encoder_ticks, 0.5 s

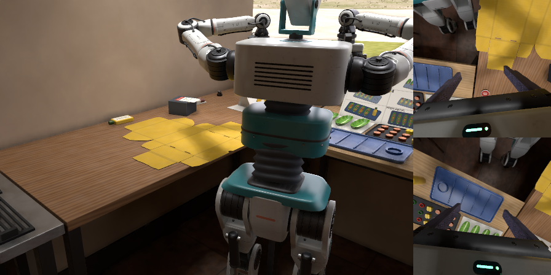R joints 111 32 -90 101 -70 98 -110, 426 -119 245, 0 0 -100, 0 100 0, 128. L joints 114 51 -94 114 -70 97 -115, 390 208 228, 0 0 -100, 0 100 0, 128. Torso joints 384. Base. Camera -1064 -235 550, 84 40 -36, 43 -90 0
3313,2416,1024,3193,1250,3159,793,128,3342,2625,984,3350,1251,3154,736,128,384,0,0,2048

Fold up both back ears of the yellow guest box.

3315,2417,1024,3197,1251,3159,796,128,3343,2627,985,3354,1251,3154,738,128,384,52,0,2047
